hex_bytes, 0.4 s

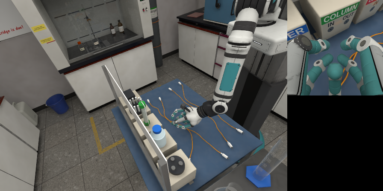R 64 686 515, -78 60 16, 57 58 58, 25, tips 0 -28 146, 27 -9 147, 7 10 146, 12 -17 93, -11 -4 147. Base. Camera 775, -12 66 75, 98 18 0

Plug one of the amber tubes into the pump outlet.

B3691FA8E63EA2FA04D79800800800800800800800800800800800800800800800800800800
